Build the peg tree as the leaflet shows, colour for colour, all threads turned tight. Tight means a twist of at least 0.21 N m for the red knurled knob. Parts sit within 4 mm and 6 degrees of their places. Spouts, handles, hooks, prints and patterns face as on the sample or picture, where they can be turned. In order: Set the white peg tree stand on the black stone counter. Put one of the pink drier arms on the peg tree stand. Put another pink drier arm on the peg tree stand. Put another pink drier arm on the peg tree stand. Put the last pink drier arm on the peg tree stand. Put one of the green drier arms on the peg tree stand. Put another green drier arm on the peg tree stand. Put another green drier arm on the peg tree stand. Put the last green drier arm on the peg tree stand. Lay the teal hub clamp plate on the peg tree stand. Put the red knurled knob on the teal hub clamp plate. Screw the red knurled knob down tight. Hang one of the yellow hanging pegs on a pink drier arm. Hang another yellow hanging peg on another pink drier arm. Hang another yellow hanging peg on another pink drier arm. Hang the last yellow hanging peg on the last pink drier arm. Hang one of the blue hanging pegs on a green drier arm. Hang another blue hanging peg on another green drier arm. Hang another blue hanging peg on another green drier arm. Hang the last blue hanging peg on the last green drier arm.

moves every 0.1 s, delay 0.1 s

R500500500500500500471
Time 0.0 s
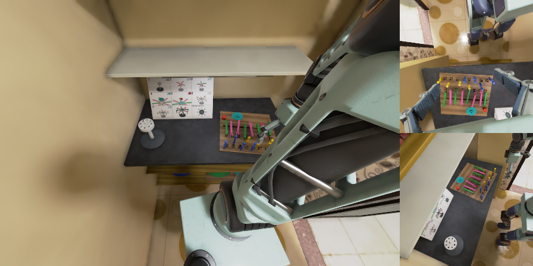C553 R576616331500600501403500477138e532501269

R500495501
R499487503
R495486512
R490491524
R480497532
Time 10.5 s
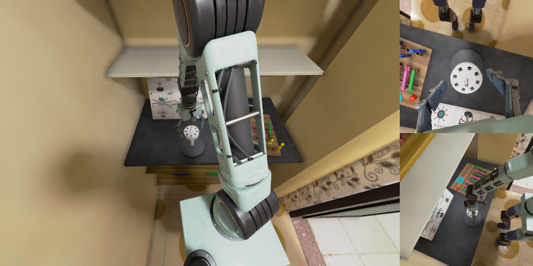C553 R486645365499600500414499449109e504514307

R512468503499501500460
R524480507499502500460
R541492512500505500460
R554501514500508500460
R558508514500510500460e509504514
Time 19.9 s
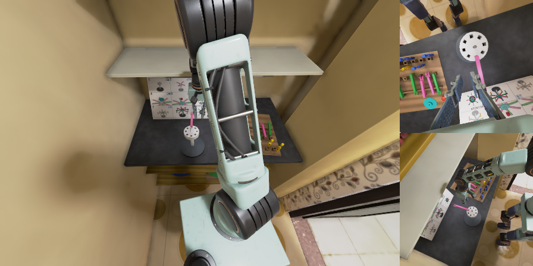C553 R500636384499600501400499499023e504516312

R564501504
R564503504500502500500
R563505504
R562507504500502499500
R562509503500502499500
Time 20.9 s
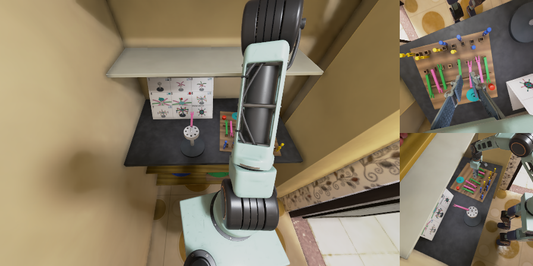C553 R568645389498600501400498506023e531524326

R559524503501502499500e531526519
R558527503e532529518
R553528503501501499500
R544529502
R531529502
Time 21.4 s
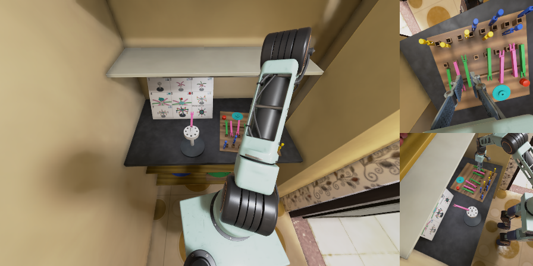C553 R599659391498600501400498509023e549539336

R515527501
R504523501
R500513500500501500500
hold
R500500500
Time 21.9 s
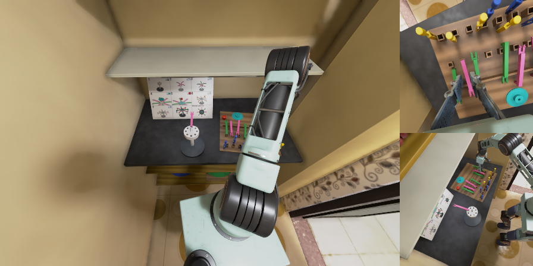C553 R605670391498600501400498510023e557549340

hold
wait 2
R499506500
R499512500
R500515500
R500513500
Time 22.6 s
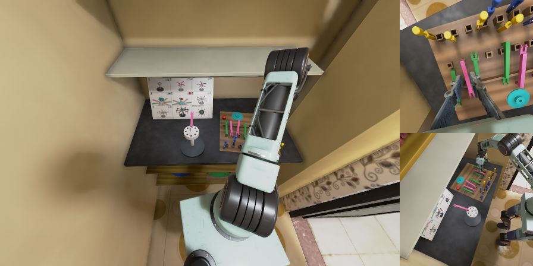C553 R605673391498600501400498510023e557550341

R500511500
R500509500
R501506500
hold
R500501500
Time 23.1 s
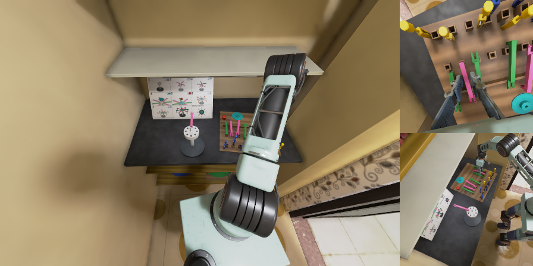C553 R605679391498600501400498510023e558554342

R500501500500500500484
hold
hold
hold
hold
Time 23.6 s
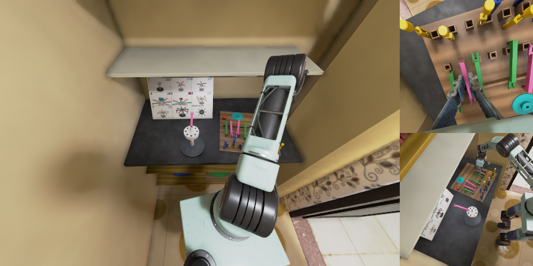C553 R605679391498600501400498510011e558554342

hold
R500500500500500500504
hold
hold
hold
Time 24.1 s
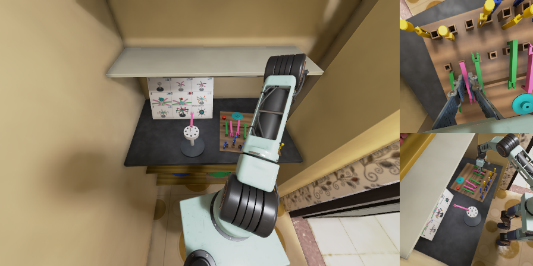C553 R605679391498600501400498510011e558554342

hold
R500489500
R499478499
R498469499
R494465498499502500500
R481465496499506500500
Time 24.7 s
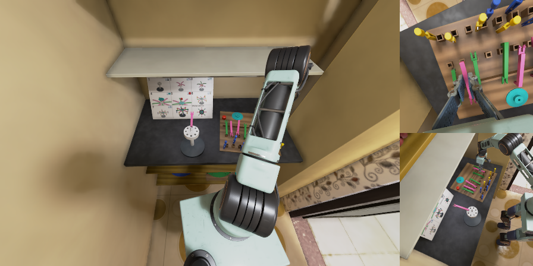C553 R604667391498600501401498511011e555546339

R467466493500510500500
R456470489500517500500
R449472488499523500500e456469486
R446475487499525500500e455473484
R445476487499525501500e458475480
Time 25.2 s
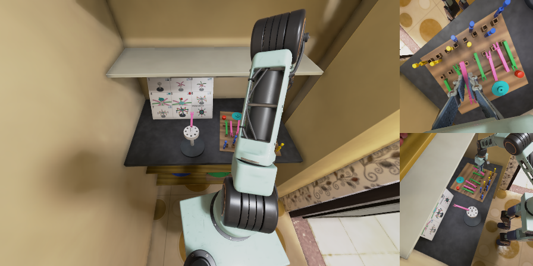C553 R583652386499600502408499538011e540531333

R444478486499526501500
R445479487499526500500
R444480487499526500500
R444480487500525501500
R444481487500525501500
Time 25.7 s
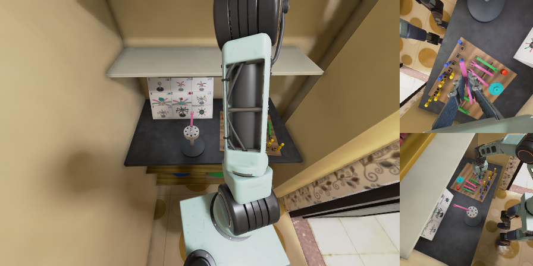C553 R553640378500600501436499577011e518518319

R443482487499526500500
R443482487499526500500
R442483487500526501500
R444486486500524501500
R447491488500521500500
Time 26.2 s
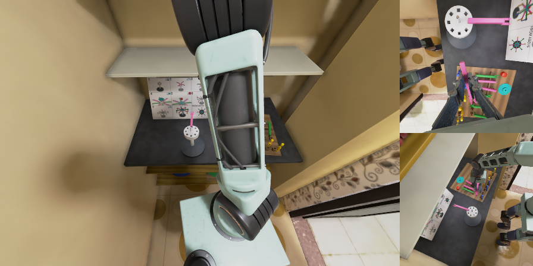C553 R519630369500600501483499599011e504510298

R455501490500515500500
R464509492500509501500
R479516496500504501500
R492517499
R499511500
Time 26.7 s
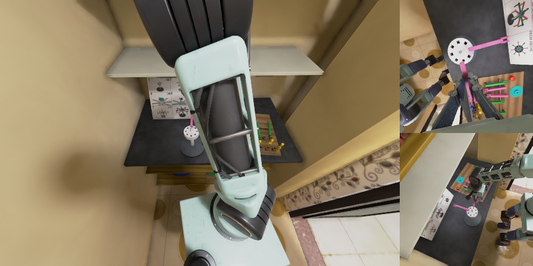C553 R503634365500600501498499600011e498510294

hold
hold
hold
R501507501
R502512500500501501500e493505508
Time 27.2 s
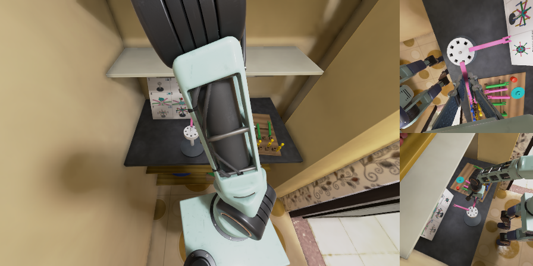C553 R503636365499600501498499600011e497511296

R502513500e493505508
R500511500e496505506
R500510500
R500509500
R500509500
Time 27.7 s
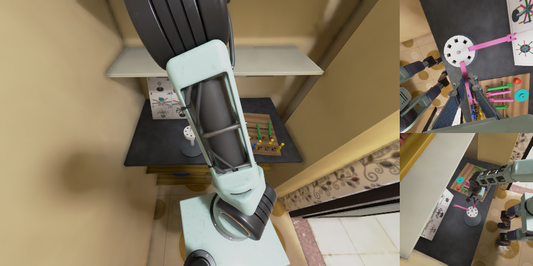C553 R504642365499600501499499600011e494514300

R500509500
R500505500
hold
hold
R500500500500500500512
hold
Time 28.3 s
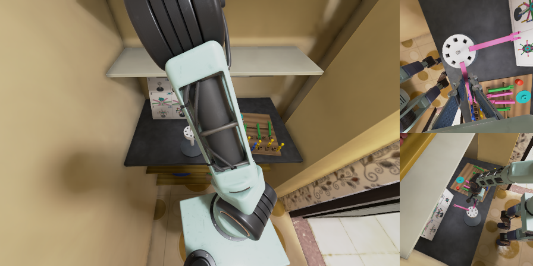C553 R504645365499600501499499600011e494515302

hold
hold
hold
hold
R500490500
R501481501500499500505
